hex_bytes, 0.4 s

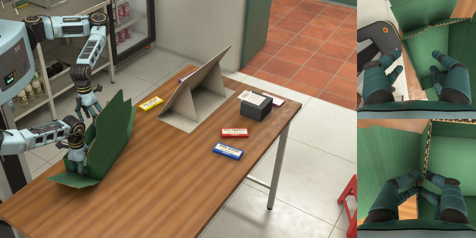R -384 1160 1179, 1 100 1, 27 -1 96, 0, tips 19 3 125, 19 16 128, -19 8 125, -19 -6 123. L -375 1078 1401, 8 99 -13, 81 -14 -58, 59, tips 19 38 131, 19 -38 131, -19 -38 131, -19 38 131. Base. Camera 1984, 0 61 79, 100 0 0

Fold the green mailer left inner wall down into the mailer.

8028047FE800800800FFF800800800800800800800800800800800800A627FA75C6A1743B5B76E800800800800800800800800800800800800800800800
